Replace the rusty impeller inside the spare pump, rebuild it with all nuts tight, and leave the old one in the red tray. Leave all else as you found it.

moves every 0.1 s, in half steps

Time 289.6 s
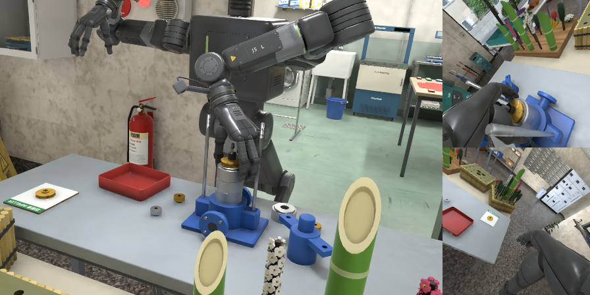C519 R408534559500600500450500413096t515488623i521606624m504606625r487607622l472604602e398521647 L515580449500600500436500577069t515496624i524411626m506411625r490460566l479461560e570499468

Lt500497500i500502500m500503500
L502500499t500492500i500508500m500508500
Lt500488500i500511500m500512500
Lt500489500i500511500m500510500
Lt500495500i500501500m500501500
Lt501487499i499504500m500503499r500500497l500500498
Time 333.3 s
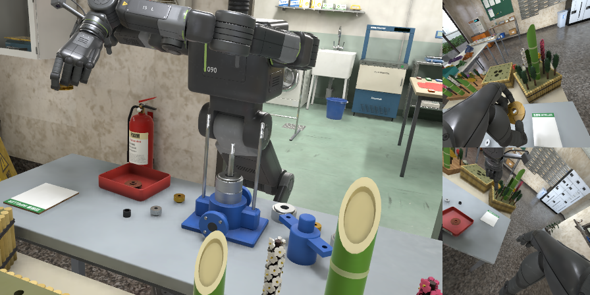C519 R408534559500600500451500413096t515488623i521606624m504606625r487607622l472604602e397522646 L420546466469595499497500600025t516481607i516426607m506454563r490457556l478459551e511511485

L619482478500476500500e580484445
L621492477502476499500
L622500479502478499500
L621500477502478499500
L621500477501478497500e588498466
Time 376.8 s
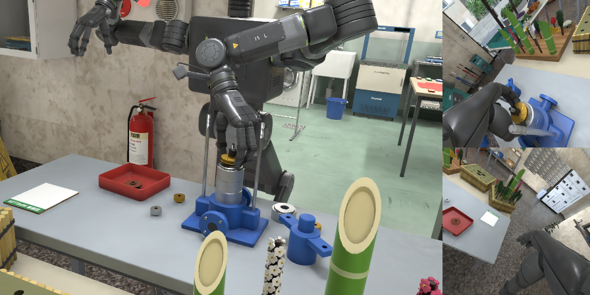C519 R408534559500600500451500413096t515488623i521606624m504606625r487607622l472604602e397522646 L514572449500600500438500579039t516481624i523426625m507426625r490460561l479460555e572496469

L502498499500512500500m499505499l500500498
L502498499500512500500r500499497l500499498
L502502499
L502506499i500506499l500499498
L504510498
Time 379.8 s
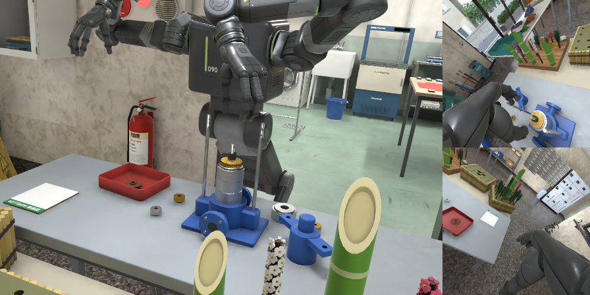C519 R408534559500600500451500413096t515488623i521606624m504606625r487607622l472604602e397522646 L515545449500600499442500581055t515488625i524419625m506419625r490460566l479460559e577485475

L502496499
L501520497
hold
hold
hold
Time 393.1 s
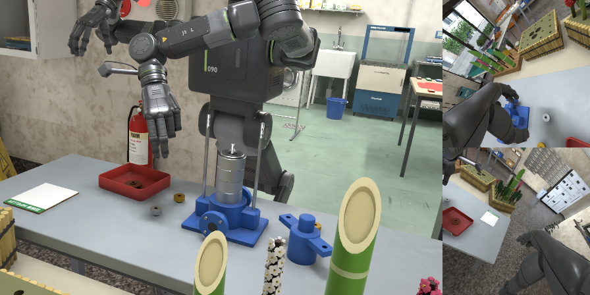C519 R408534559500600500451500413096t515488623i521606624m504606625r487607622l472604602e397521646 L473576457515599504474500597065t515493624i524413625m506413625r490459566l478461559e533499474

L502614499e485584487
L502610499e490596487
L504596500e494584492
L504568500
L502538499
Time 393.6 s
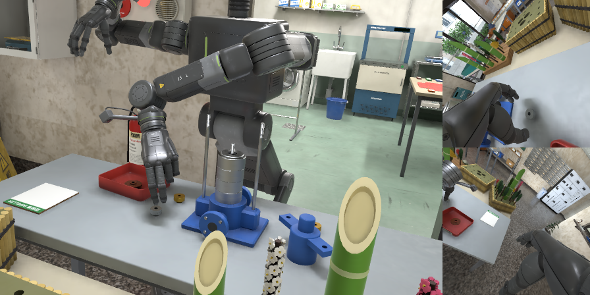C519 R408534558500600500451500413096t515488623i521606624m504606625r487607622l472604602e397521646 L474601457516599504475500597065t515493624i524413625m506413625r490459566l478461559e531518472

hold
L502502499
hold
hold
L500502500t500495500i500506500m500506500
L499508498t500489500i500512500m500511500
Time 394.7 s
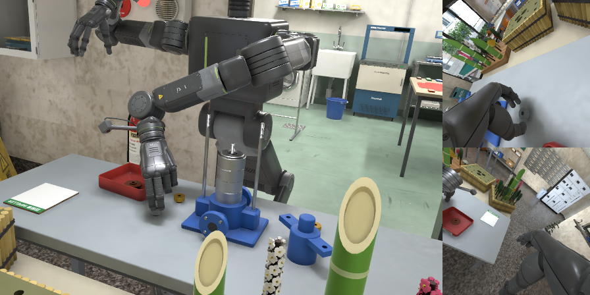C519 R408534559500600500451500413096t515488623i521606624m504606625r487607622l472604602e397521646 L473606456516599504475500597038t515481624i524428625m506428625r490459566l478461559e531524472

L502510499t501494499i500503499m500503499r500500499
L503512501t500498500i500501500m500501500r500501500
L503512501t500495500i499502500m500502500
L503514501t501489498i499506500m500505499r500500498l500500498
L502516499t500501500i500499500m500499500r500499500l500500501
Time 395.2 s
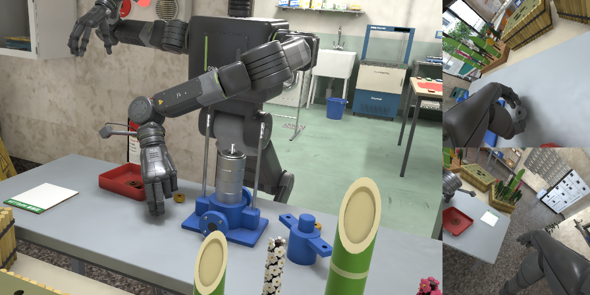C519 R408534559500600500451500413096t515488623i521606624m504606625r487607622l472604602e397521646 L473609456516599504475500597029t515475624i523431625m506431625r490460566l478461559e530526472

L502512499t500503500
Lr500500501l501500501
hold
hold
Lt500497500i500502500m500502500
Lt500492500i500507500m500508500
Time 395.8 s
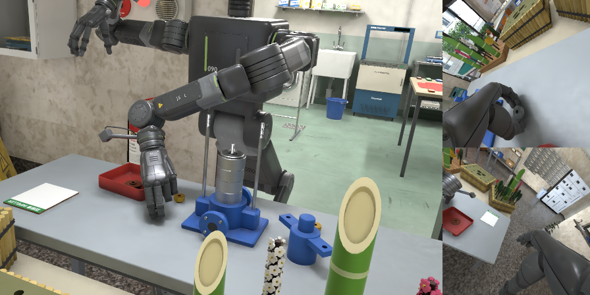C519 R408534559500600500451500413096t515488623i521606624m504606625r487607622l472604602e397521646 L473611456516599504475500597032t515476624i524430625m506430625r490460566l479461559e530528472

Lt500489500i500511500m500511500
Lt500495500i500506500m501505500
Lt500495499i500501499m500501499r500500499
Lt501488496i499504498m500503498r500500497l500500498
Lt502480493i498508497m499507496
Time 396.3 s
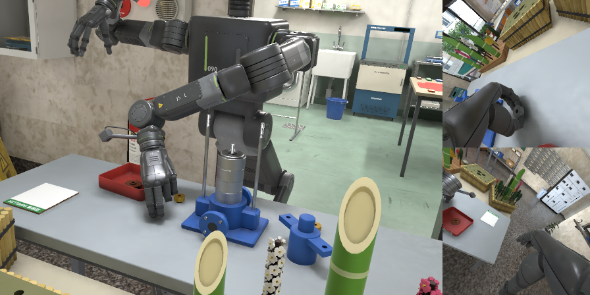C519 R408534559500600500451500413096t515488623i521606624m504606625r487607622l472604602e397521646 L473611456516599504475500597018t515468624i524435625m506436625r490460564l479461558e530528472

Lt502482494m500508497r500500497l501500497
Li499511497m500509497r500500497
Ll501499498
L502494499i499511497r500500497l500500498
L502478499t502483494l500500498
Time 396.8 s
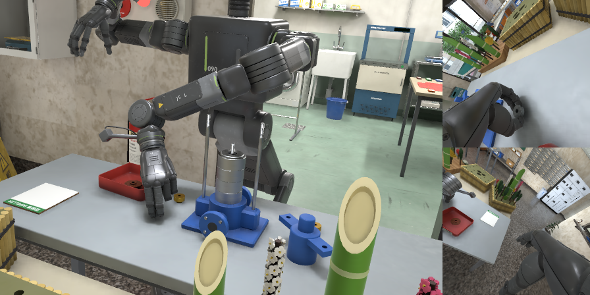C519 R408534559500600500451500413096t515488623i521606624m504606625r487607622l472604602e397521646 L473611456516599504475500597017t515468623i524435625m506437625r490460560l479460555e530528472

L502456499
L500424500r500499497l500499498
L501400502e515438494
L503384501e515428495
L503380501500498500500r500499498l500499498e517428499
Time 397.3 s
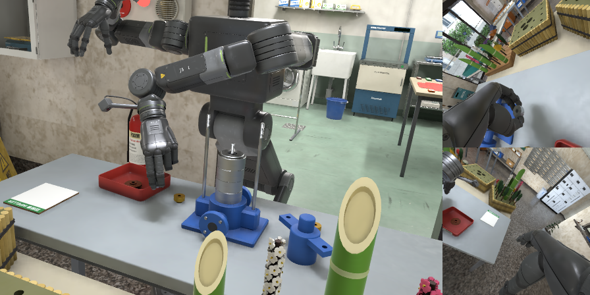C519 R408534559500600500451500413096t515488623i521606624m504606625r487607622l472604602e397521646 L473590456515599504475500597017t515468623i524435625m506437625r490459557l479459552e533517471

L502376499500488500500e509434505
L504378498500476500500e498442510
L505380498500458500500t503483494r499498499e487444515
L512380497502442499500e475428528
L525382493502428499500e477414537
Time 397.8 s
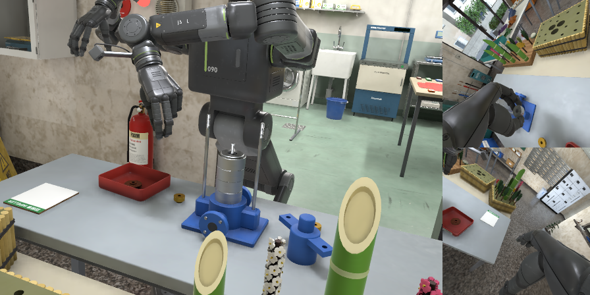C519 R408534558500600500451500413096t515488623i521606624m504606625r487607622l472604602e397521646 L474560456513599509446500584016t516468623i524435625m506437624r490457556l478458551e533501474

L544390491500422500500e488410538
L570406486500416500500e511420530
L590424482500416500500e535440515
L608450478500420500500e555456502
L617470477502426499500e568464496
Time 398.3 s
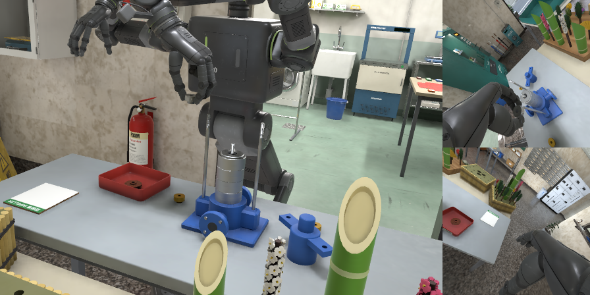C519 R408534559500600500451500413096t515488623i521606624m504606625r487607622l472604602e397521646 L493541452504599514405500530016t516468623i524435625m506437624r490457556l478458551e538483479

L623490476502432499500e579474491
L616504479502434499500e579490487
L589540484500434500500e561514480
L557568490501436497500
L526572495501450497500
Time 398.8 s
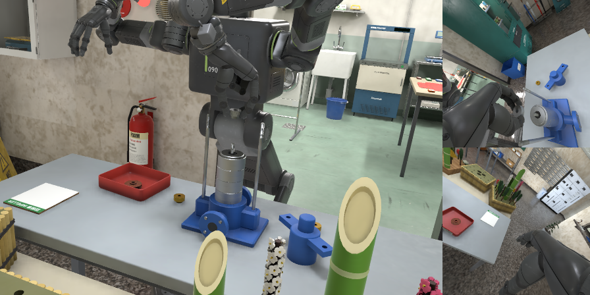C519 R408534559500600500451500413096t515488623i521606624m504606625r487607622l472604602e397522646 L514549449496599515403500476016t516468623i524435625m506437624r490457556l478458551e554482475

L510556498500466500500
L503528501500484500500
L503510501
hold
hold
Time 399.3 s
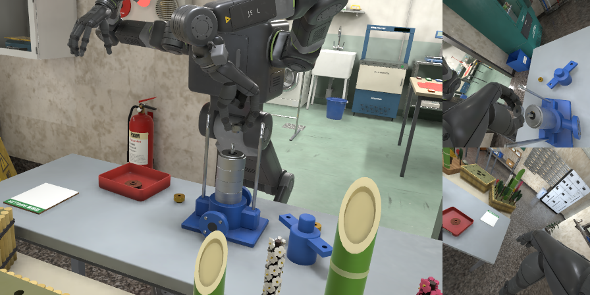C519 R408534559500600500451500413096t515488623i521606624m504606625r487607622l472604602e397522646 L515555449495599515406500465016t516468623i524435625m506437624r490457556l478458551e555487473

hold
L498514501
L496528500
L497532499
L499524498
L502520499
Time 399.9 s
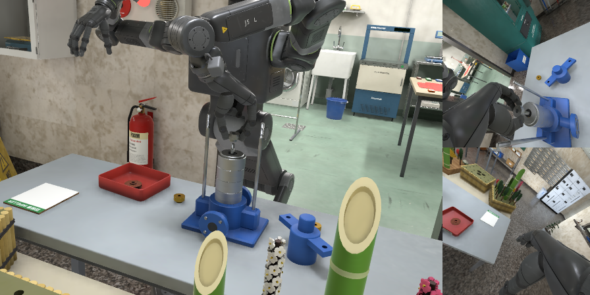C519 R408534559500600500451500413096t515488623i521606624m504606625r487607622l472604602e397522646 L514560448495599515406500465016t516468623i524435625m506437624r490457556l478458551e553490472

L503518501
L503520501
L502520499500502500500
L502514499500518500500t501483494i498511497
L502504499501542502500e496486506
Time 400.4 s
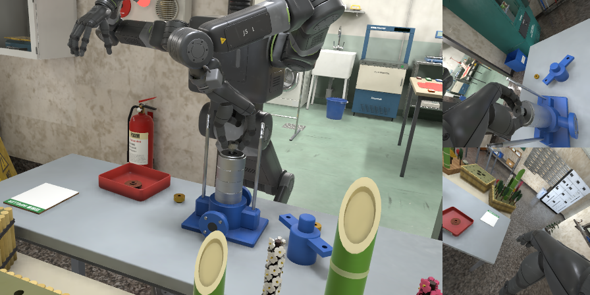C519 R408534559500600500451500413096t515488623i521606624m504606625r487607622l472604602e397522646 L514565449496599515405501469016t516468623i524435625m506437624r490457556l478458551e553492471

L500500500499576503500
L501500502498602501500
L499500503500618500500e519466513
L501500502500620500500
L502500504500620500500e560488502
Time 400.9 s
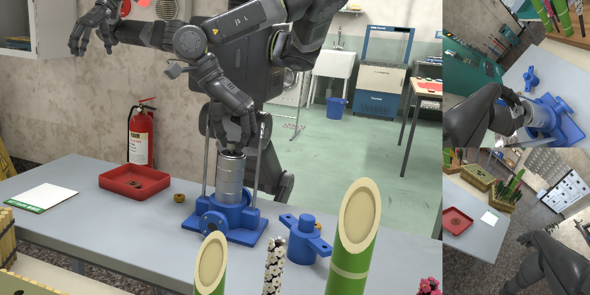C519 R408534559500600500451500413096t515488623i521606624m504606625r487607622l472604602e397521647 L514565449508599514413500549017t516468623i524435625m506437624r490457556l478458551e556484474

L502500504500620500500e584514491
L502500504500620500500e601528490
L503500503501622502500e616540495
L503500503501620502500
L503502503501620502500e629548515
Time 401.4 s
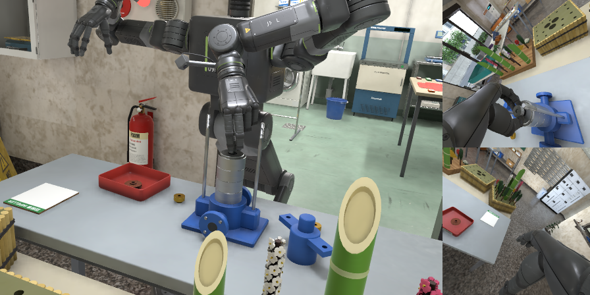C519 R408534559500600500451500413096t515488623i521606624m504606625r487607622l472604602e397521647 L514565449515599502486500599016t516468623i524435625m506437625r490457556l478458551e581490473

L505500502500620500500
L505500502500620500500
L504500500500610500500
L504502500502598499500
L504502500502588499500
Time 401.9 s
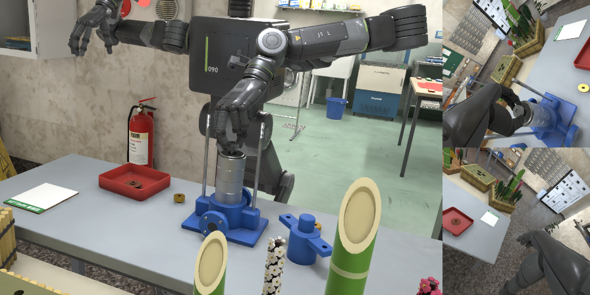C519 R408534558500600500451500413096t515488623i521606624m504606625r487607622l472604602e397521647 L515565449510599487579500561017t516468623i524435625m506437625r490457556l478458551e606501480

L504502500503584501500
L505500498503580501500
L505500498503578501500
L504500498502580499500
L504500498503582501500
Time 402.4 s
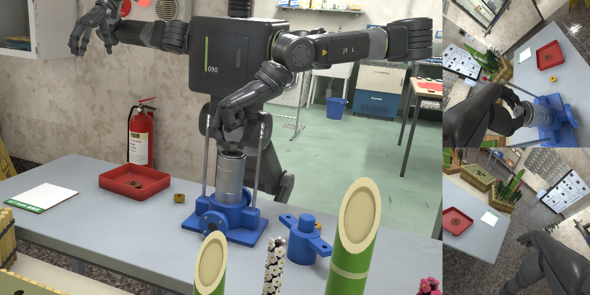C519 R408534559500600500451500413096t515488623i521606624m504606625r487607622l472604602e397521647 L515565448500599483600500497016t516468623i524435625m506437625r490457556l478458551e610507481

L503502497504588498500t500484495
L503502497504598498500
L503500497502610499500e429510457
L502500495502618499500
L500500496502620499500e395504455
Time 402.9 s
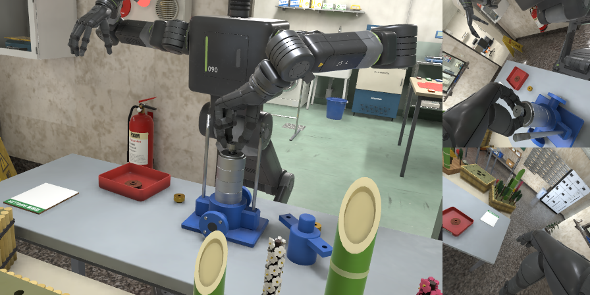C519 R408534559500600500451500413096t515488623i521606624m504606625r487607622l472604602e397521647 L515565448488599490563500423017t515468624i524435625m506437625r490457556l478458551e597511473

L500500496500622500500
L500500496500622500500e389496471
L498500496500622500500
L499500498499606498500
L499500498499566498500
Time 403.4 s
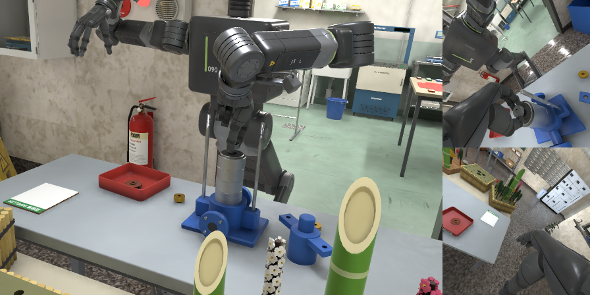C519 R408534559500600500451500413096t515488623i521606624m504606625r487607622l472604602e397521647 L514565448485599505469500405017t515468624i524435625m506437625r490457556l478458551e572511466

Le478494499
hold
L502500499500500500500
hold
Lt502483494m500507497
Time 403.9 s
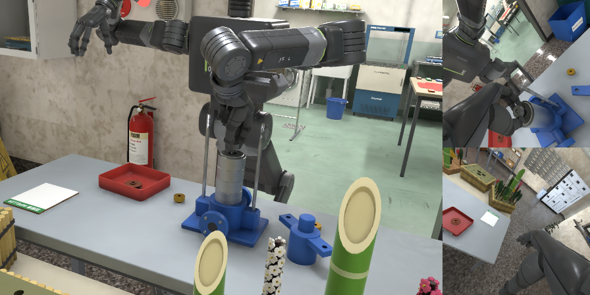C519 R408534559500600500451500413096t515488623i521606624m504606625r487607622l472604602e397521647 L514565448486599507458501409017t515468624i524435625m506437625r490457556l478458551e569511466

Lt502485495i499510497
L502500499498498501500t501493498i499505499m500503499
L502500499498496501500t499500500i500499500m499500500
L502498499500488500500t500501500m500499500
L502498499500476500500t500502500i500498500m500498500
L503498501501446502500t500502500i500498500m500498500
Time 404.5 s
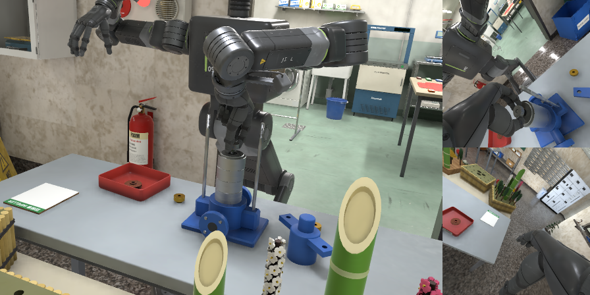C519 R408534559500600500451500413096t515488623i521606624m504606625r487607622l472604602e397521647 L514565448486599505466500406021t515470624i524433625m506435625r490457556l478458551e570511466

L503496503498412501500t500503500i500497500m500497500e575496511
L503494503500388500500t500502500
L502494504500380500500t500502500i499500500e610492530
L500494504501376502500t500502500i500501500m500499500r500501502l500501501
L500494504499376503500i500501500m500499500r500502506l501502505
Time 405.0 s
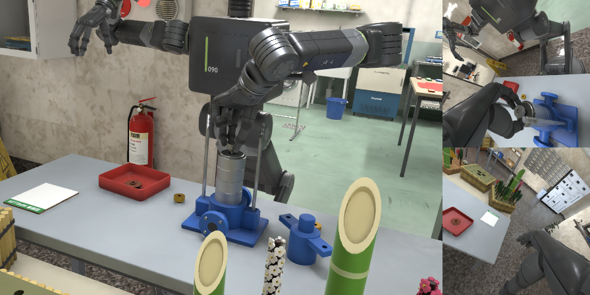C519 R408534558500600500451500413096t515488623i521606624m504606625r487607622l472604602e397521646 L514565448488599492550499414026t515473624i523431625m506432625r490457556l478459551e592510471

L500496504499382503500r500502504l500502504e595492547
L497496503499390503500t500501500r500502507
L496496502501400502500l501500505e554472537
L496498502501408502500r500501505l501500504
L498498501500416500500l501500504
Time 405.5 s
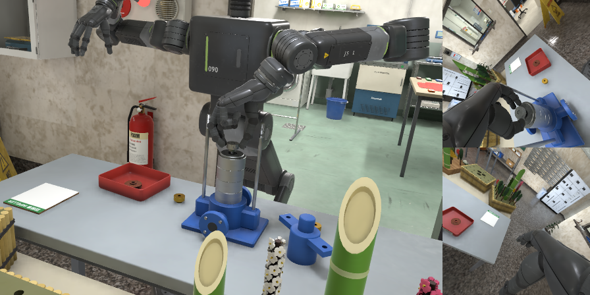C519 R408534559500600500451500413096t515488623i521606624m504606625r487607622l472604602e397521647 L514564448499599484599499486028t514474624i524432625m506432625r490460565l479461558e608506480

L498498501500420500500
L497498499500422500500e499486503
L497498499501424502500e493504494
L497498497498420501500e484520483
L498498496498412501500
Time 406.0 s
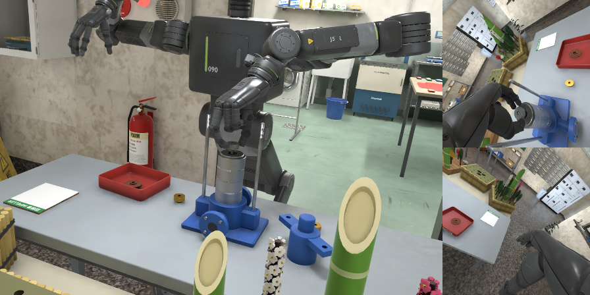C519 R408534559500600500451500413096t515488623i521606624m504606625r487607622l472604602e397521647 L514564449507599486590499543028t514474624i524432625m506432625r490460566l479461560e608505480

L498498495498404501500
L498498495500394500500e418468464
L498498496500384500500
L498498496500380500500e383468464
L500500496499378498500
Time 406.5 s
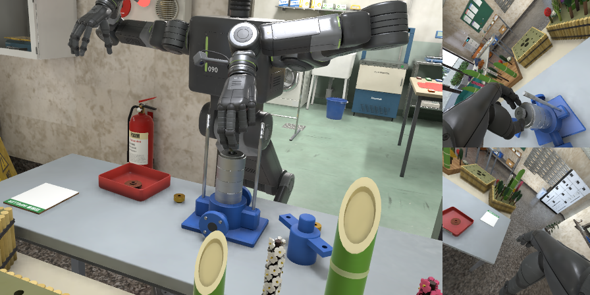C519 R408534559500600500451500413096t515488623i521606624m504606625r487607622l472604602e397521646 L514564448515599498516500599028t514474624i524432625m506432625r490460566l479461560e589500472

L502500495501376497500e385484477
L503502497501376497500e393484486
L504500498502376499500e400464501
L506500499502376499500e413468506
L505498498500374500500e428482506
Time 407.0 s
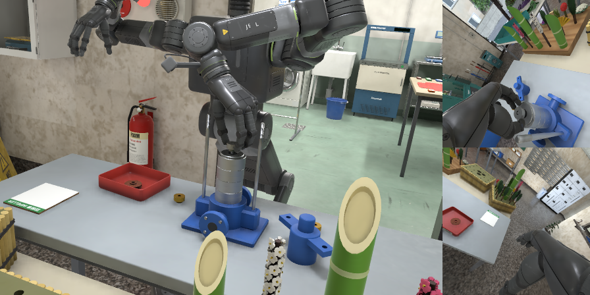C519 R408534559500600500451500413096t515488623i521606624m504606625r487607622l472604602e397521647 L514564448511599511430500572028t514475624i524432625m506432625r490460566l479461560e564494470

L506500499499376498500e443496504
L506502499500378500500e458506499
L506502499500380500500e478508499
L506504499500406500500e487504499
L504500500500450500500
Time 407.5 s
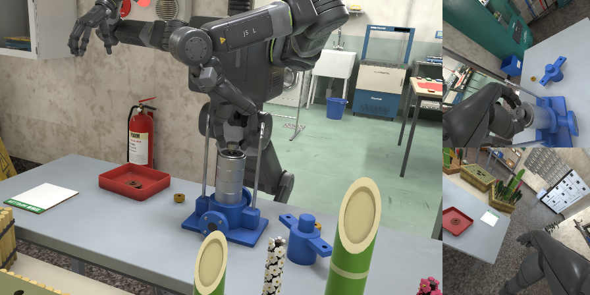C519 R408534558500600500451500413096t515488623i521606624m504606625r487607622l472604602e397521646 L515565448496599515404500471028t514475624i524432625m506432625r490460566l479461560e555494470

hold
hold
hold
Lt501498500i500503500m500503500
L502500499500502500500t501496500i500505500m500504500
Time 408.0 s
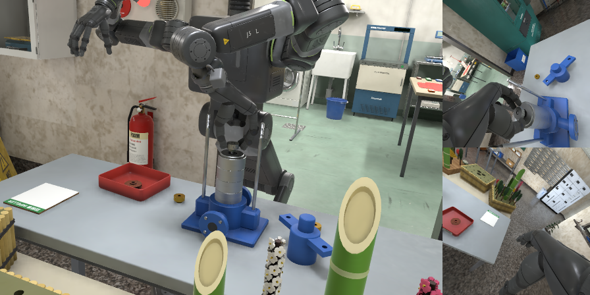C519 R408534559500600500451500413096t515488623i521606624m504606625r487607622l472604602e397521647 L515565448495599514406500465026t515474624i524433625m506433625r490460566l479461560e555494470

L502500499500504500500i500505500m500504500
L502500499500508500500i500505500m500505500
L503500501500522500500t500498500i500501500m500501500
L500500500500542500500t501490497i499505498m500504498r500499498l500500498
L500500500500574500500t502481495i498508497m500506497r500500497
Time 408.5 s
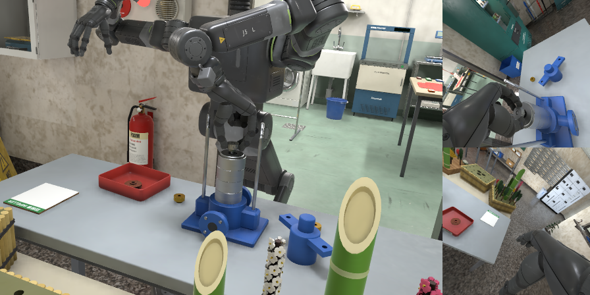C519 R408534559500600500451500413096t515488623i521606624m504606625r487607622l472604602e397521647 L514565448498599515401500485019t516471624i524437625m506437625r490460565l479461559e555493470

L500498500500602500500t502480494i498509497m500507497l501500497e509470511
L500498500500616500500t501481494i499510497m500508497r500500497
L500498500500620500500i499511497m500509497r500500497l501499497
L500498500500620500500e552474510
L501498502500622500500i498510497r500500497l500500498
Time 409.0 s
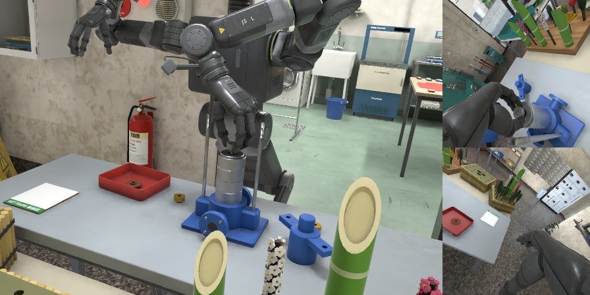C519 R408534559500600500451500413096t515488623i521606624m504606625r487607622l472604602e397521646 L514565448512599510433500574017t516470624i524438625m506438625r490460561l479460555e562487473

L501500502500620500500t500481494r500499497l500500498e589506502
L501500502502620499500e614538495
L501498502501618502500r500499498l500499498
L503498501501620502500
L502500504501620502500
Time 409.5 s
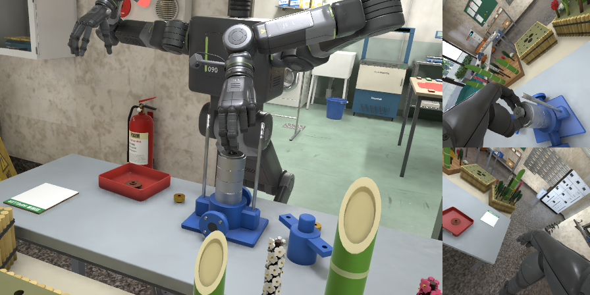C519 R408534559500600500451500413096t515488623i521606624m504606625r487607622l472604602e397522646 L514565449515599496528499596017t516470624i524438625m506438625r490459558l478459552e587493474

L503500503500618500500r500499498l500499499e619558531
L503498503500608500500
L504500500501598502500
L504500500501590502500r499498499
L504500500501582502500
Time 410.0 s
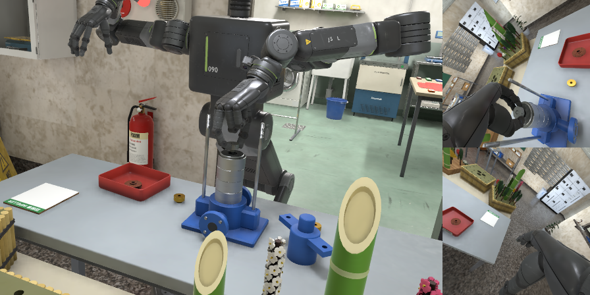C519 R408534559500600500451500413096t515488623i521606624m504606625r487607622l472604602e397521647 L514565449507599485591500541017t515469624i524438625m506437625r490457556l478458551e608504481

L502500499501578502500
L502500499503578501500
L504498498502580499500
L504498498500582500500
L504500498500588500500
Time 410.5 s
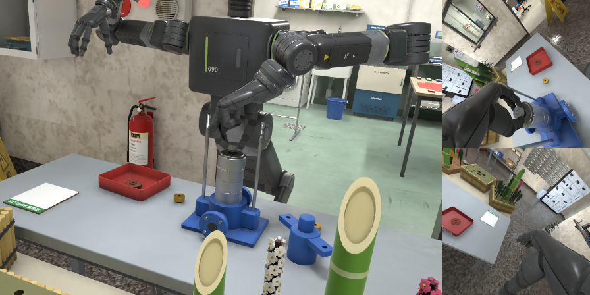C519 R408534559500600500451500413096t515488623i521606624m504606625r487607622l472604602e397521647 L515565449496599485597500476017t515469624i524438625m506437625r489457556l478458551e609509480

L504500498500600500500e450512467
L504500498500612500500
L503500497500620500500
L503500497500620500500e403504458
L501498497500622500500
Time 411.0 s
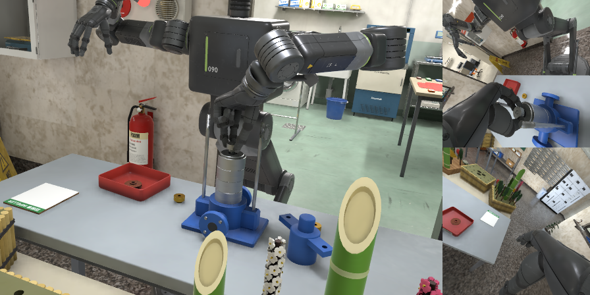C519 R408534558500600500451500413096t515488623i521606624m504606625r487607622l472604602e397521647 L515565449486599493546500411017t515469624i524438625m506437625r489457556l478458551e592512471

L501498497500620500500e390494470
L501500497499622498500
L501498497499608498500
L502498499499568498500
hold
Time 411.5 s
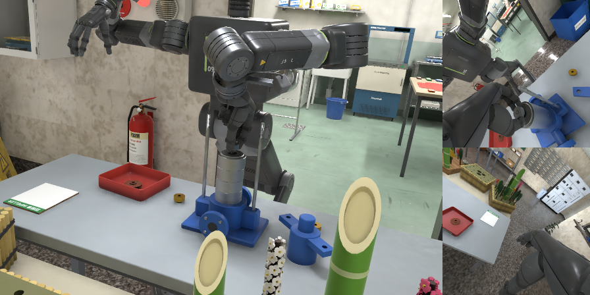C519 R408534558500600500451500413096t515488623i521606624m504606625r487607622l472604602e397521647 L514565448485599507460501408017t516470624i524438625m506438625r489457556l478458551e570512466

hold
hold
L503498501497498499500t500483494i498509497m500508496
L503498501498494501500t500492498i499504499m500504499e504492500
L503496501500484500500t500501500i500499500m500499500
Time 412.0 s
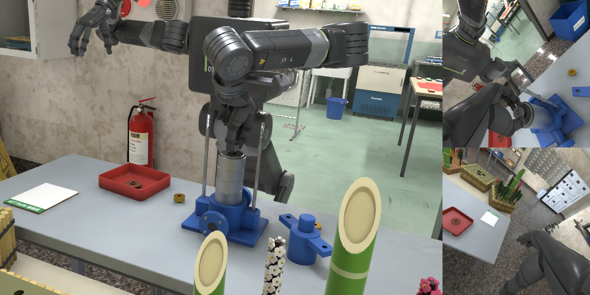C519 R408534558500600500451500413096t515488623i521606624m504606625r487607622l472604602e397521647 L515565448485599506461500408018t516470624i524437625m506437625r489457556l478458551e570511466

L503496501500470500500
L502496504500436500500t500501500i500498500m500498500
L502496504498404501500t500501500i500498500m500498500e580498513
L503494503500382500500t501503500i500497500m500496500
L503494503500376500500e610496532
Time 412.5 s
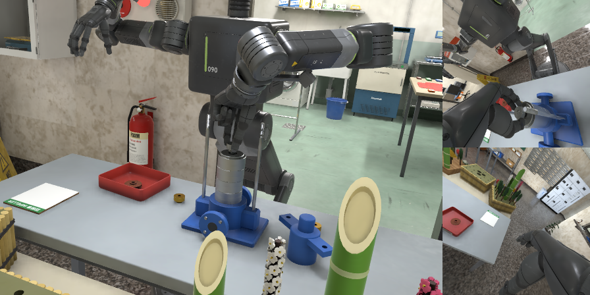C519 R408534558500600500451500413096t515488623i521606624m504606625r487607622l472604602e397521646 L514565448485599497518499402024t515473624i524434625m506434625r489457556l478458551e584511468

L502496504501376502500i500497500m500497500r500501501l500501501
L499496503499378503500t500501500l500500503e602494547
L497496503499384503500t499500500r500502506l501502505
L496496502499392503500r500501504l501501503e567478543
L496498502501402502500r500502507l501503504
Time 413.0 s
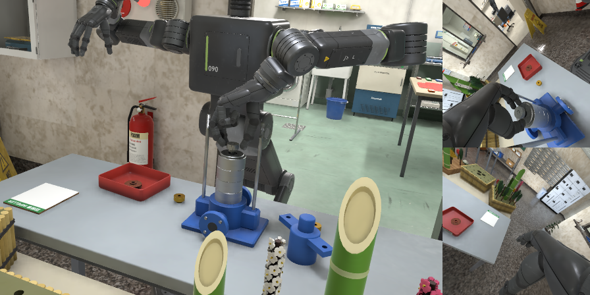C519 R408534559500600500451500413096t515488623i521606624m504606625r487607622l472604602e398521647 L515564449495599485592499461028t515475624i524431625m506431625r490459560l478460555e606509478

L496498502501412502500l501501503
L498498501500418500500r500501505e516476517
L497498499500422500500r500500502
L497498499500420500500l500500501e497496499
L497500499500420500500r500500501l500500501e491516489
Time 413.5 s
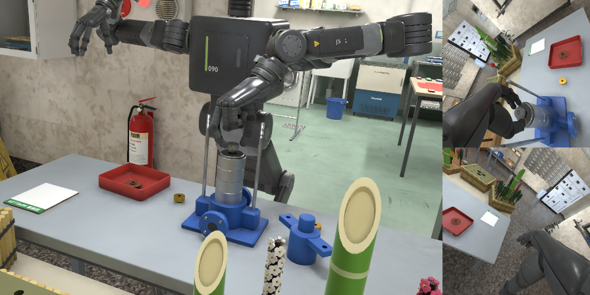C519 R408534559500600500451500413096t515488623i521606624m504606625r487607622l472604602e397521647 L514564449506599486593499536028t515475624i524431625m506431625r490460565l479461559e610504482

L498500496498414501500
L498496495498406501500
L496498495498396501500
L496498495500386500500
L498500495500380500500
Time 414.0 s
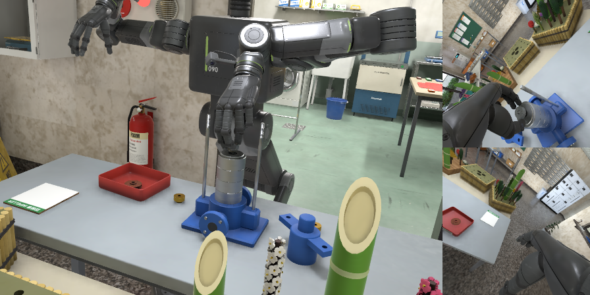C519 R408534559500600500451500413096t515488623i521606624m504606625r487607622l472604602e397521647 L514564449514599495535500594028t515475624i524431625m506431625r490460566l478461559e597503475

L499500494500376500500e382474465
L502500495499378498500
L503500497501376497500e387480482
L504500498502376499500e395468494
L504500498502376499500e403462504
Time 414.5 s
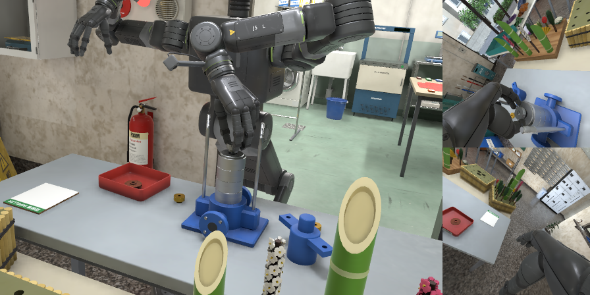C519 R408534559500600500451500413096t515488623i521606624m504606625r487607622l472604602e397521646 L514564448513599508446500584028t515475624i524431625m506431625r490460566l478461559e571497469

L504500498502378499500e416466509
L504500498500376500500e434488505
L505500498500378500500e453498503
L508504499500380500500e469508499
L506504499500390500500e482506499
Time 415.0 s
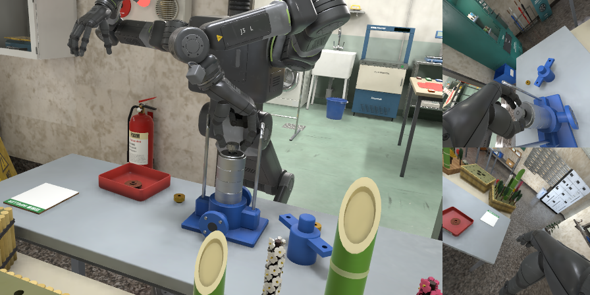C519 R408534559500600500451500413096t515488623i521606624m504606625r487607622l472604602e397521646 L514565448499599515400500496028t515475624i524431625m506431625r490460566l478461559e557494470

L504502500500430500500
L503500501500470500500
L501498502
hold
hold
